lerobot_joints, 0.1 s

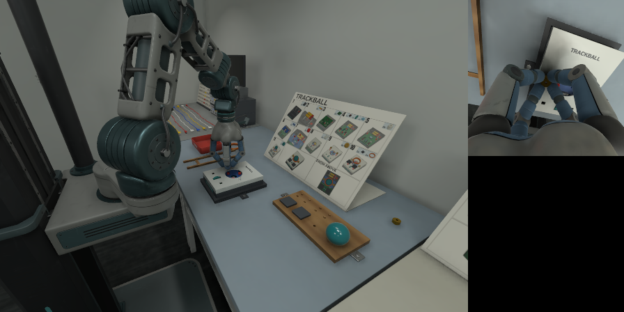R joints 70 -107 16 119 0 45 154, 381 47 864, -1 0 -100, -45 -89 0, 14, tips 0 -16 157, 17 0 157, 0 16 157, -16 0 157. Torso joints 551. Base. Camera 122 -572 1224, 37 81 -45, 90 -43 -2
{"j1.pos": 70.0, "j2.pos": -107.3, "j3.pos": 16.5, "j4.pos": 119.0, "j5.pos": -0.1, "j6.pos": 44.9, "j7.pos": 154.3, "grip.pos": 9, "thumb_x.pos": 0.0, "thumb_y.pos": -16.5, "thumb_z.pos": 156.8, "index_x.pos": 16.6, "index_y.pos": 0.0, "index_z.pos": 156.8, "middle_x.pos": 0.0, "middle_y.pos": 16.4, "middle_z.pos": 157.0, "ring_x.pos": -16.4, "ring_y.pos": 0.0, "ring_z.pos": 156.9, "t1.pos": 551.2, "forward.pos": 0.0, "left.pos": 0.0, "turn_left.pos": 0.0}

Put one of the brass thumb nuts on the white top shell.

{"j1.pos": 70.3, "j2.pos": -107.5, "j3.pos": 16.5, "j4.pos": 118.9, "j5.pos": -0.2, "j6.pos": 44.8, "j7.pos": 164.9, "grip.pos": 0, "thumb_x.pos": 0.0, "thumb_y.pos": -12.4, "thumb_z.pos": 155.1, "index_x.pos": 10.8, "index_y.pos": -2.0, "index_z.pos": 154.0, "middle_x.pos": 0.0, "middle_y.pos": 8.9, "middle_z.pos": 153.4, "ring_x.pos": -10.3, "ring_y.pos": -2.0, "ring_z.pos": 153.9, "t1.pos": 551.2, "forward.pos": 0.1, "left.pos": 0.0, "turn_left.pos": 0.0}
